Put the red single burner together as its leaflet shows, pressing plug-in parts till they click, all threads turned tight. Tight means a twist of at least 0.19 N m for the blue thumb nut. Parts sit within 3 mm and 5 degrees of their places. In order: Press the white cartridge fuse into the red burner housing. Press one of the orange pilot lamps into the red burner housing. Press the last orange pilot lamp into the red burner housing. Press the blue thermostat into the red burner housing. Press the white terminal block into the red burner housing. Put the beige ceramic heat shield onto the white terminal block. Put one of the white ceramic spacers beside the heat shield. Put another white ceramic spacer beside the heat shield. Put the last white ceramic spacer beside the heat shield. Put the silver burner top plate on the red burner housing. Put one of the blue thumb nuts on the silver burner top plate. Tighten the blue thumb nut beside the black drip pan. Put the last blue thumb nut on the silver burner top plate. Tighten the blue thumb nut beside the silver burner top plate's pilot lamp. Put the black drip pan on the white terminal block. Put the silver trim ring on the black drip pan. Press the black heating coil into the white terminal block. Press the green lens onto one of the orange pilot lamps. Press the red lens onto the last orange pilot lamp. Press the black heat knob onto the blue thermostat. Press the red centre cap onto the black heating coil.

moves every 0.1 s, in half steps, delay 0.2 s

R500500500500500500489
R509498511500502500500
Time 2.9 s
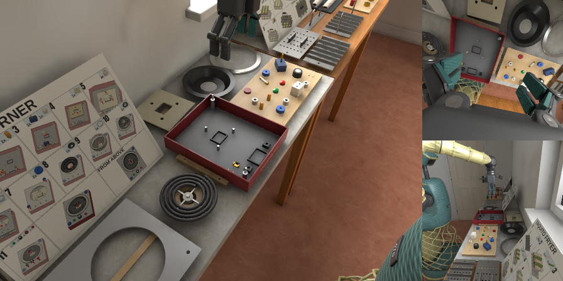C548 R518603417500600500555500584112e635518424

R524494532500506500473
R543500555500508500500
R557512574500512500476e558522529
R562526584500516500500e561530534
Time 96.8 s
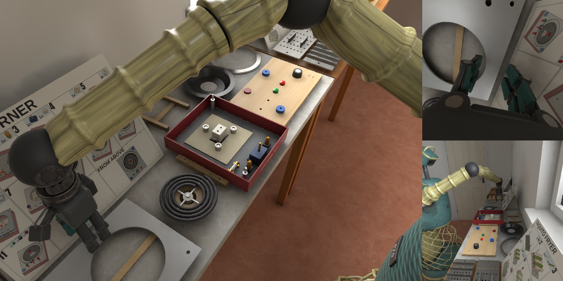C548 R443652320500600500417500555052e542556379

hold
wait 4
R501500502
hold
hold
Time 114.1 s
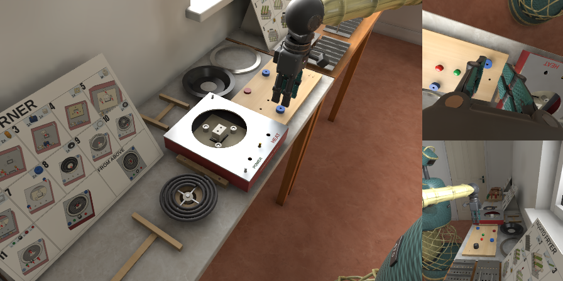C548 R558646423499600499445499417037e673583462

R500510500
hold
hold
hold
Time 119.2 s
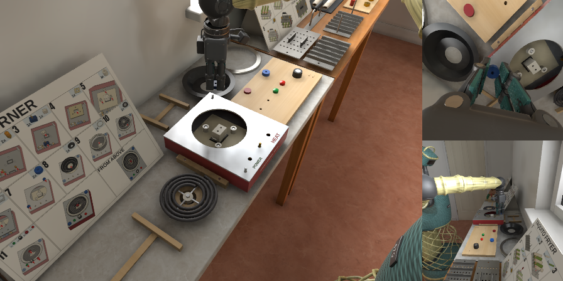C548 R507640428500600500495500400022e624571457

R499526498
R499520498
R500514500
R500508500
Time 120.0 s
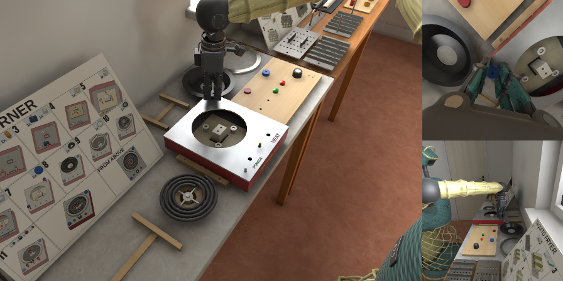C548 R506648428500600500495500400022e622574458

R500502500500542500500
R499502498500586500500e499486496
R499502498500604500500
R499502498500604500500e500482493
R499502498502604499500
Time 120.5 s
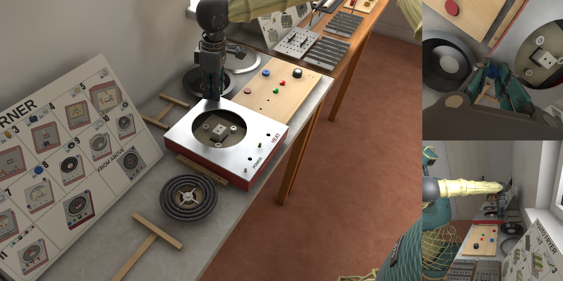C548 R506648428500600500465500406022e622573457

R499502498500604500500e500482493
R499502498500606500500
R499502498502606499500e495480491
R499502498502604499500
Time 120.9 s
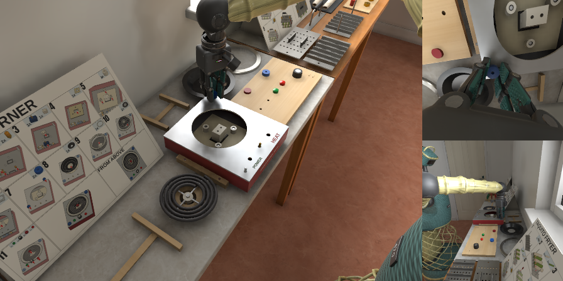C548 R506648428500600500410500457022e622568456

R499502498500604500500
R499502498500604500500e495472486
R499502498500604500500
R499502498500606500500e493474485
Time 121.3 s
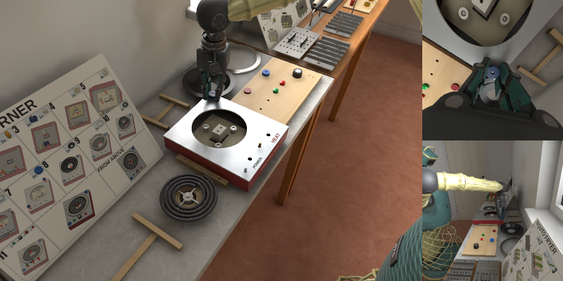C548 R506648428500600500406500533022e621562453

R498502497500608500500
R498502497499608498500e491470482
R498502497499608498500
R498502497500608500500e490466477
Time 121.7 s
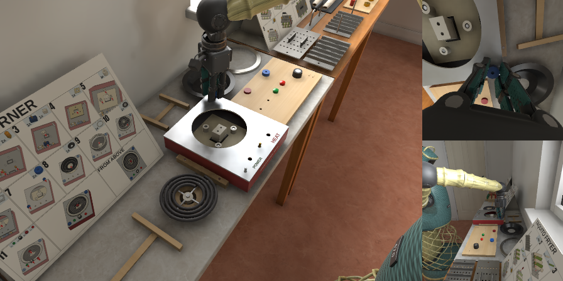C548 R506648429500600500457500590022e620556450

R498502497500610500500
R498502497500610500500e488464474
R498502497500610500500
R498502497500610500500e483460468
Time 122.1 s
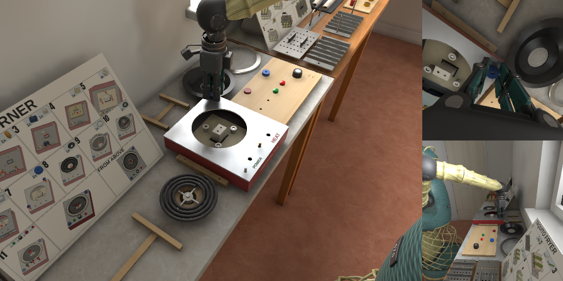C548 R506648429500600500545500589022e618547444

R498502497499610498500
R498502497499608498500e481458462
R498502497500608500500
R498502497500610500500e476456453
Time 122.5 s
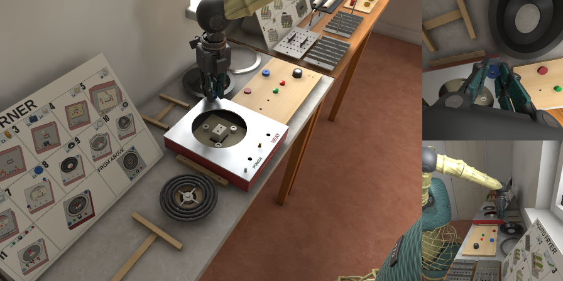C548 R506648429500600500593500538022e615540438

R498502497502610499500
R498502497500610500500e470456445
R496502495499610498500
R496502495499608498500e462458438
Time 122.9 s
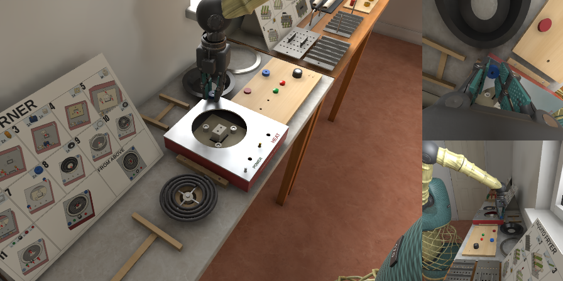C548 R506648429500600500591500459022e611530428

R496502495500608497500e463462435
R496502495500588497500
R496502495500546500500
R496502495500514500500
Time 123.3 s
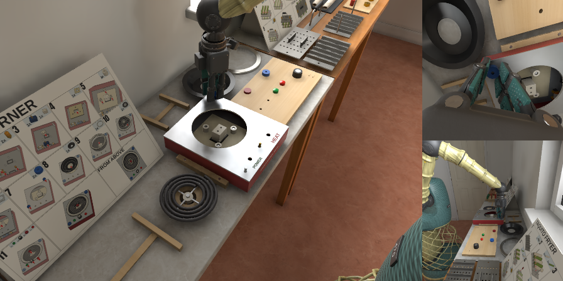C548 R506648429500600500525500403022e602520412

hold
hold
R499500498500500500500
hold
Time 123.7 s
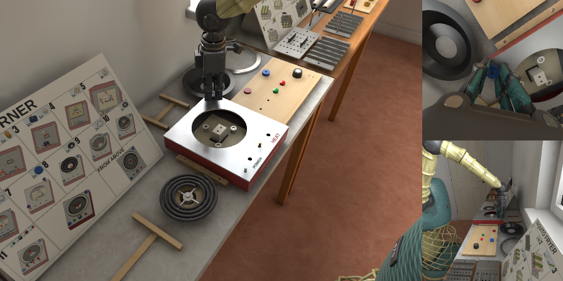C548 R506648429500600500512500401022e601519410

hold
hold
R500500500500500500500
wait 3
R498500497500452500510e517518532
R496502495500408500500
R498502497498390501500e535542569
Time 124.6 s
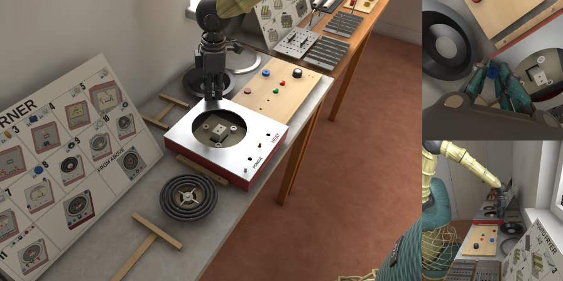C548 R506648429500600500515500401022e601519410

R499500498498390501500
R502500499498392501500e533548566
R500500500500392500500e529548561
R501500502500392500500
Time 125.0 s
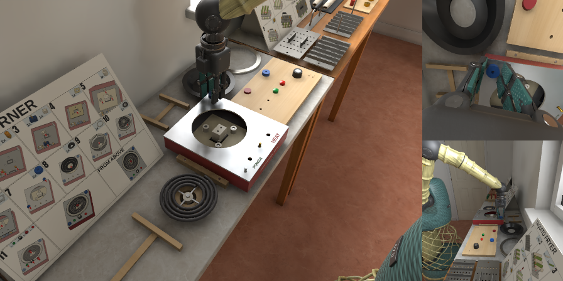C548 R506648428500600500582500443032e608526423

R500498500500392500500e522548549
R499500498500392500500
R500500500498392501500e520548543
R500500500498392501500
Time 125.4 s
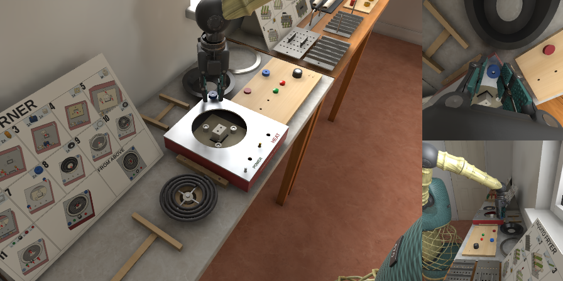C548 R506648428500600500598500519032e613536435

R502500499500392500500e514544535
R499500498500392500500
R500500500500392500500e510542530
R500500500500392500500
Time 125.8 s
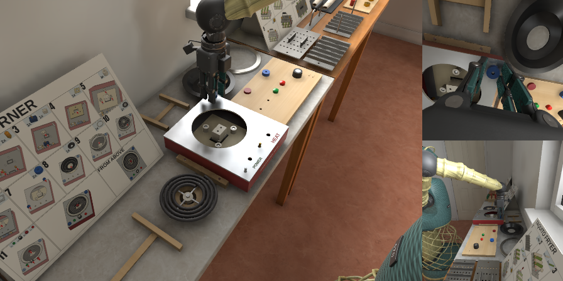C548 R506648428500600500554500584032e617546443

R500500500500392500500e510538525
R499500498500392500500
R500500500498392501500e509536521
R502500499498392501500
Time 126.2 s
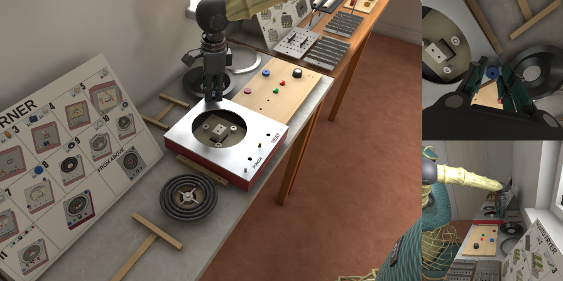C548 R506648428500600500477500597032e619554448

R500500500500392500500e505532516
R499500498500392500500
R499500498500392500500e504530515
R502498499500394500500
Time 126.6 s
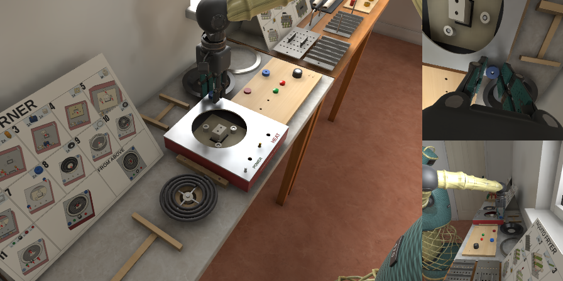C548 R506648429500600500414500550032e620561452

R500500500500396500500e504528512
R499500498500396500500
R499500498498396501500e503526510
R502498499498396501500
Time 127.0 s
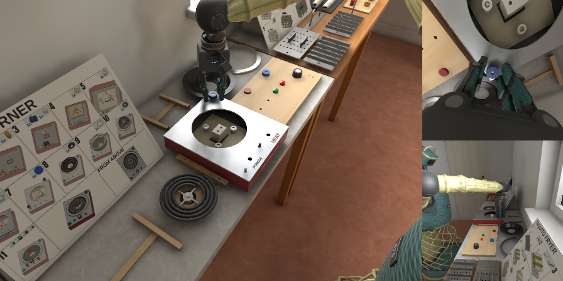C548 R506648428500600500403500474032e621567455

R502500499500400500483e503524510
R500500500500458500500
R500502500500540500500
R500498500500590500500e498480491
